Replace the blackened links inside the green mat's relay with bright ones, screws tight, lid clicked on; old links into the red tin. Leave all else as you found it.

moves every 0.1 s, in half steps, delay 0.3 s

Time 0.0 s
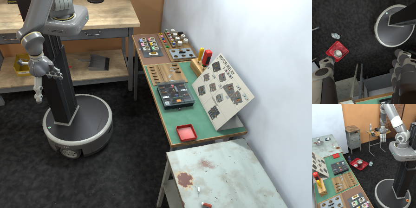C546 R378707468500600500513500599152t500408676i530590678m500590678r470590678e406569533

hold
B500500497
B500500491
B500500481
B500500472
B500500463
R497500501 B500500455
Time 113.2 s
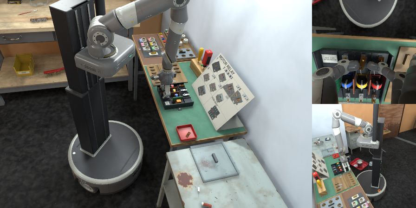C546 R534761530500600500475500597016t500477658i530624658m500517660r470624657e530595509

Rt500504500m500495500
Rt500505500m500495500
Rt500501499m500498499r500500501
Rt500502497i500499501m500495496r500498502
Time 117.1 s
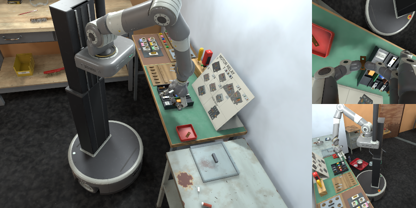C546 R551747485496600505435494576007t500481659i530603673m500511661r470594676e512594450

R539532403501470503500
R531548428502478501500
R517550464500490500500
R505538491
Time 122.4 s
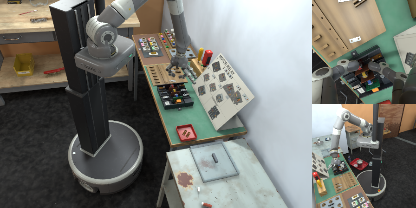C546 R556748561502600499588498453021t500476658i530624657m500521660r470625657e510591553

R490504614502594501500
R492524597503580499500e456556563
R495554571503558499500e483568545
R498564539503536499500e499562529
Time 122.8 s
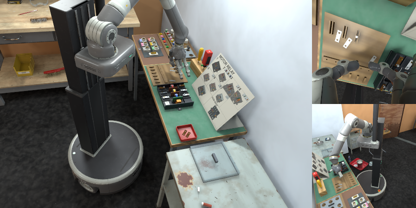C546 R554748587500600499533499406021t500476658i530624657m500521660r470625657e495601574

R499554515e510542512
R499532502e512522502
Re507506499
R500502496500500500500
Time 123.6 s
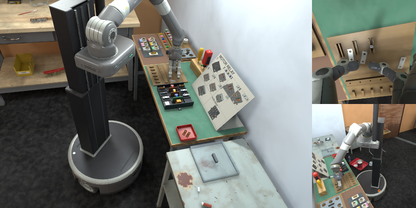C546 R553762598500600500503500400021t500476658i530624657m500521660r470625657e493615582

R496530498
R498522499
R500512500
R500504500501500498500
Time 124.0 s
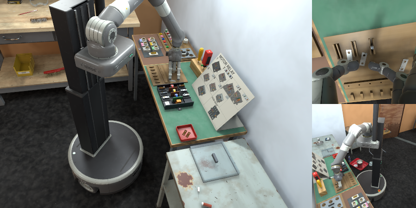C546 R553766597500600500505500400021t500476658i530624657m500521660r470625657e495618582

hold
hold
Rt500505500m500495500
hold
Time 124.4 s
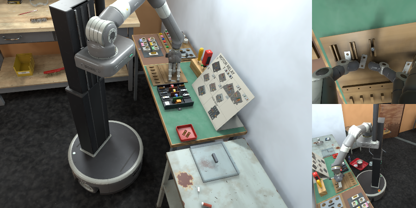C546 R553768597500600500505500400021t500477658i530624657m500521660r470625657e495619582

hold
Rt500504500m500495500
Rt500503500m500495500
Rt500503500
Rt500504500m500495500
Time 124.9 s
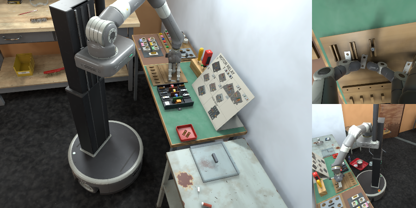C546 R553768597500600500505500400011t500481658i530624657m500516660r470625657e495619582

Rt500500499m500498499r500499501
Rt500502498i500495504m500494497r500495505
Rt500504496i500493506m500491494r500493506
Ri500492506m500492495r500493506
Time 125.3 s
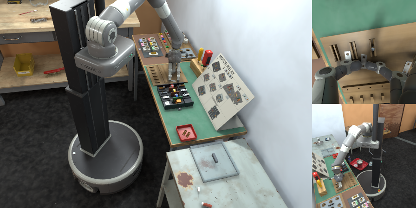C546 R553768597500600500505500400007t500483659i530624657m500513661r470625657e495619582

Rt500506497i500492506m500491495r500492506
R499500502i500492506r500492506
R499496502i500492505r500492506
R500488500i500492505r500492506
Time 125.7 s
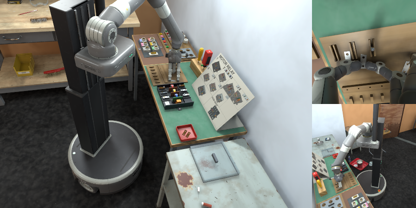C546 R553768597500600499505499400007t500482658i530617663m500513660r470620661e495620582

R500466500i500492505r500492506
R499440497502498501500i500492505r500492505
R497420492500488500500i500492505r500492505
R494416481500474500500i500492505r500492505
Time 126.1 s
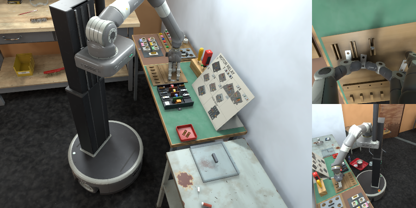C546 R553764598500600500505500400007t500482658i530609668m500513660r470612667e494616582

R490442459497444501500i500492504r500492505
R487474439497416501500i500493503r500493504
R485494434497406501500
R485498434498404499500
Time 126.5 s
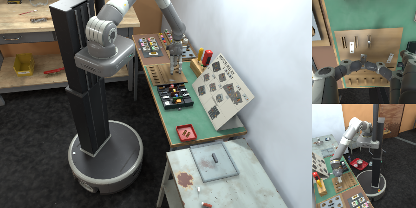C546 R551747591501600499537499407007t500482658i530598675m500513660r470602673e492601576

R483498433498404499500
R484498431497406501500
R484500431497406501500
R483500433500406500500
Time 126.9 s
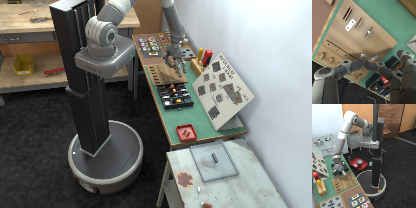C546 R548747578503600499586498450007t500482658i530595676m500513660r470599675e501591562

R481500432500406500500
R484500431500406500500
R484500431500406500500
R484500431501406498500
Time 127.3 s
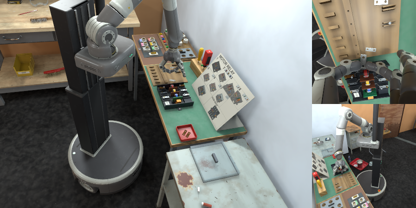C546 R544747562503600501598497522007t500482658i530595676m500513660r470599675e510585546

R482500430501406498500
R484500431502406501500
R486500432502406501500
R485506434502408501500
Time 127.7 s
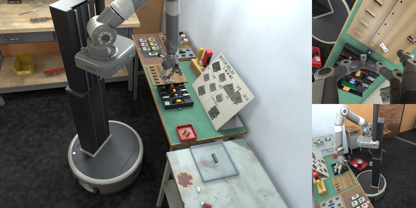C546 R539747545503600504549495587007t500482658i530595676m500513660r470599675e516582530

R486528443500420500500
R491546457500438500500
R496550478500468500500
R498540490500492500500
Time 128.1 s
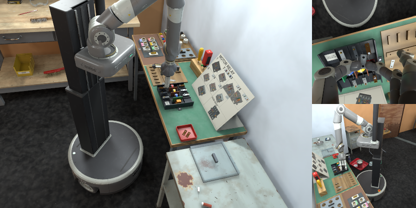C546 R536750533500600506490494599007t500482658i530595676m500513660r470599675e522584514

R498520499
hold
hold
R500500500
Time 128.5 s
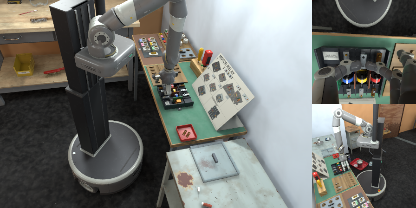C546 R536758530498600506475494597007t500482658i530595676m500513660r470599675e527591515

R500504500500498500500
R500508500500496500500
R500510500500496500500
R500508500
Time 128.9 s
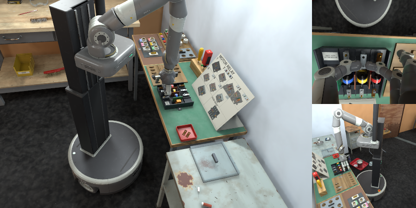C546 R536758530498600506475494597007t500482658i530595676m500513660r470599675e527592515

R500508500
R500508500
hold
hold
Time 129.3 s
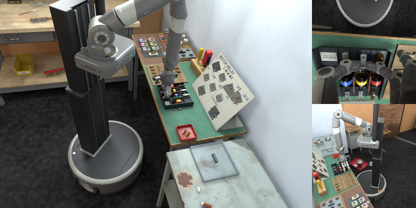C546 R536761530498600506473494596007t500482658i530595676m500513660r470599675e528593517

R500500500
hold
hold
hold
Rt500504498m500495497
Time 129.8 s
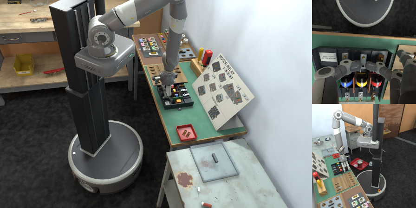C546 R536761530498600506473494596007t500482658i530595676m500513660r470599675e528594517

Rt500501500m500499500
Rt500499500m500501500
Rt500497500m500503500
Rt500495500m500504500
Rt500494500i500505498m500507500r500505497
Rt500494500i500517491m500505500r500515491
